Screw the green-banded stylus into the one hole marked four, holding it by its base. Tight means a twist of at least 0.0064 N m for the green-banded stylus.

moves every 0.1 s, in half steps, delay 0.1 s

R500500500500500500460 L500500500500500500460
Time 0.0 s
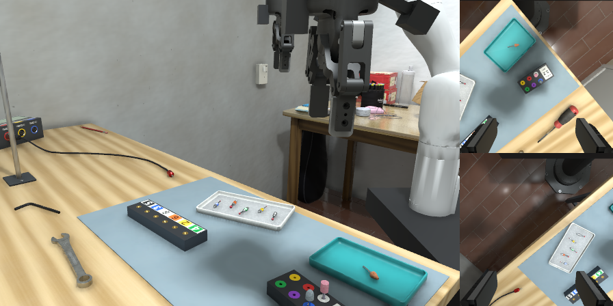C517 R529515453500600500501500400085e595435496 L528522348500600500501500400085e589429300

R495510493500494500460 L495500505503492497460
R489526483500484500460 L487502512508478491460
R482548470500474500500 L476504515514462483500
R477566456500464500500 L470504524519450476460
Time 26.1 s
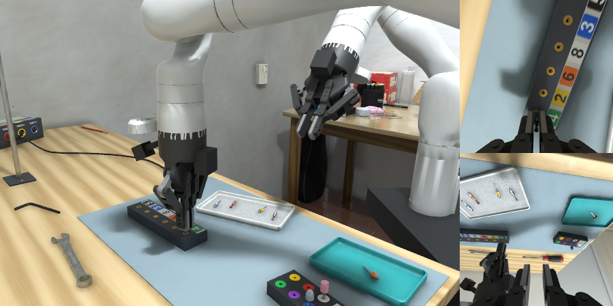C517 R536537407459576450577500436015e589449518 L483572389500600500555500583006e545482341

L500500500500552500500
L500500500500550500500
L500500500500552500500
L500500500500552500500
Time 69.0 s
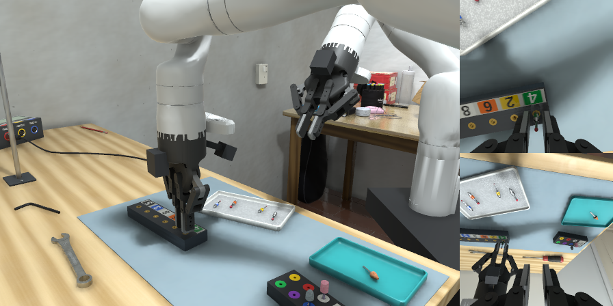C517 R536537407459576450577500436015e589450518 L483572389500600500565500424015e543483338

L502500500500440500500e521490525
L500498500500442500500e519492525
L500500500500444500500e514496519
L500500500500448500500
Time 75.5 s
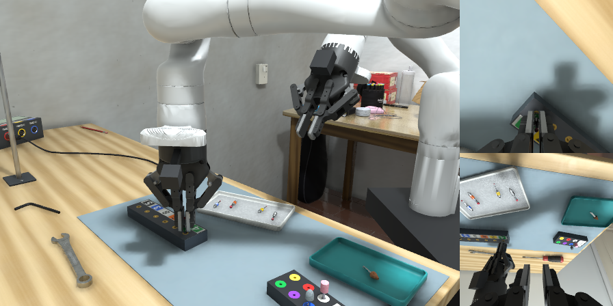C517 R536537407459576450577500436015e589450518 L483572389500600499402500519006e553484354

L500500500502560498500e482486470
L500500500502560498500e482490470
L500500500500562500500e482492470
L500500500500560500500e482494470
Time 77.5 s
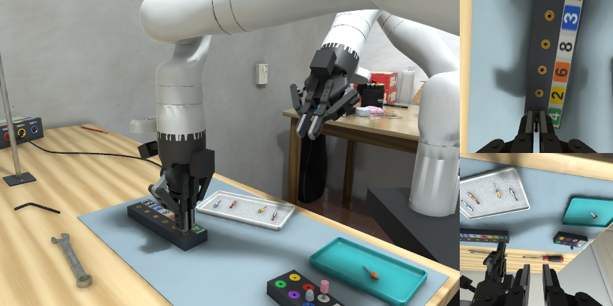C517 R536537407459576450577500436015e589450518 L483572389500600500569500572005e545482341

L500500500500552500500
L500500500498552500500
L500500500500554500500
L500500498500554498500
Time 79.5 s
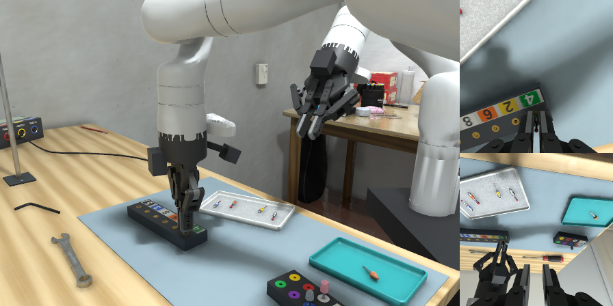C517 R536537407459576450577500436015e589450518 L483572389500600500533500406006e538486333

L498500500500508500500
hold
hold
L500500500500516500500
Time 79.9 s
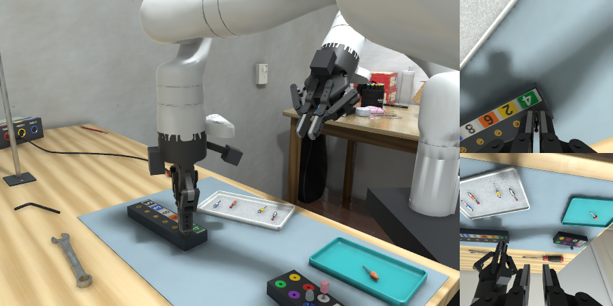C517 R536537407459576450577500436015e589450518 L483572389500600500529500404006e538487333

L500500500500534500500
L500500500500542500500
L500500500500542500500
L500500500500542500500
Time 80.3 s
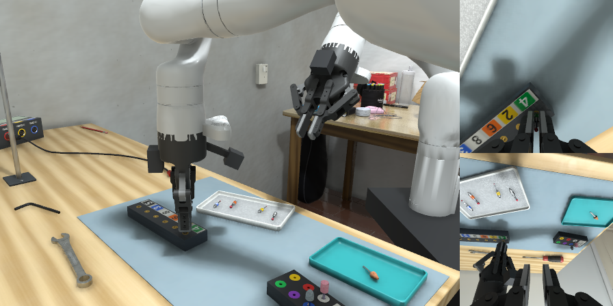C517 R536537407459576450577500436015e589450518 L483572389500600500500500400006e537487332

L500500500500540500500
L500500500500524500500
hold
hold
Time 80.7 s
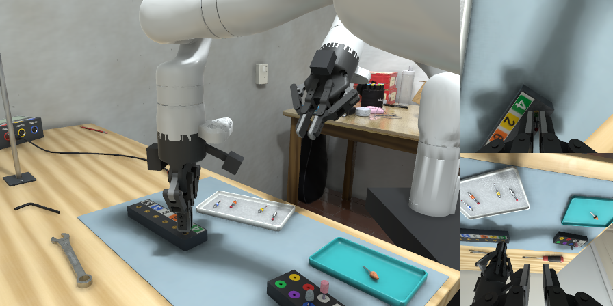C517 R536537407459576450577500436015e589450518 L483572389500600500482500402006e537487331

L500500500500500500514
hold
hold
hold
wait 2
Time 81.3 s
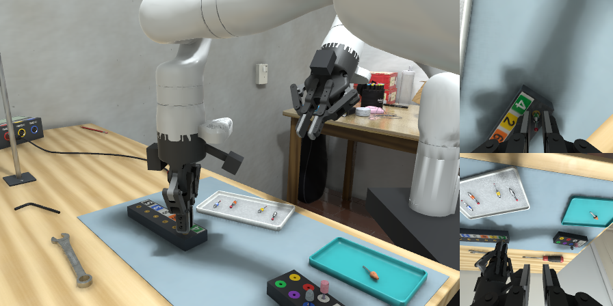C517 R536537407459576450577500436015e589450518 L483572389500600500482500402020e537487331

L500498500
L500484500
L500468500
L502448500
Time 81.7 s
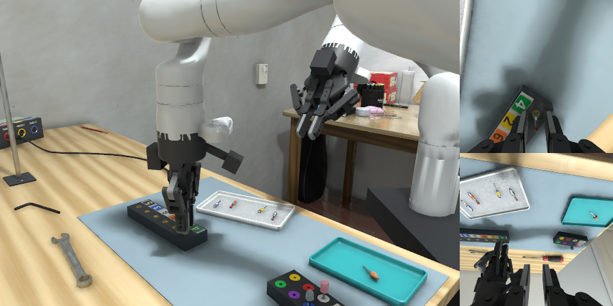C517 R536537407459576450577500436015e589450518 L483570389500600500482500402020e538486332

L504438499
L516430491
L529430480
L539442471
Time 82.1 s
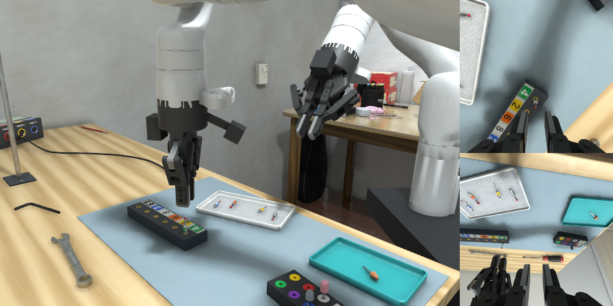C517 R536537407459576450577500436015e589450518 L486556387500600501481500402020e541477329

L541452470
L536462477
L524470483
L512486490
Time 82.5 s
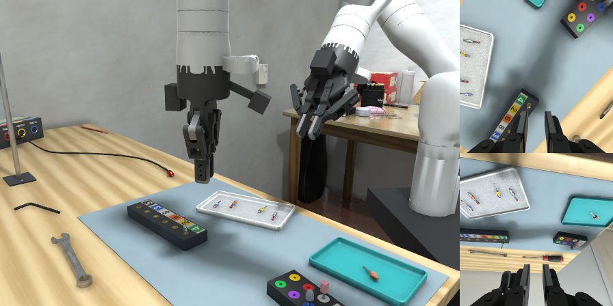C517 R536537407459576450577500436015e589450518 L493546382499600501481500402020e546466321

hold
hold
hold
L502500500
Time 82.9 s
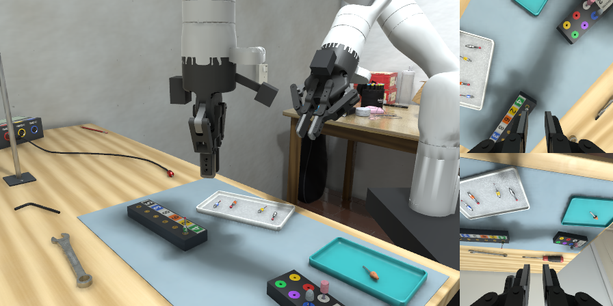C517 R536537407459576450577500436015e589450518 L494545381500600500482500402020e546466321

hold
hold
hold
hold
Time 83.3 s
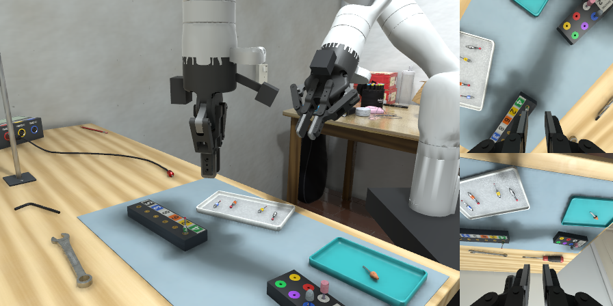C517 R536537407459576450577500436015e589450518 L495545381500600500481500402020e546466321

hold
hold
hold
hold
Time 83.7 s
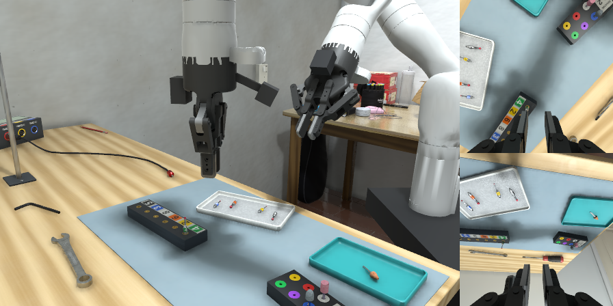C517 R536537407459576450577500436015e589450518 L495545381500600500481500402020e546466321

done
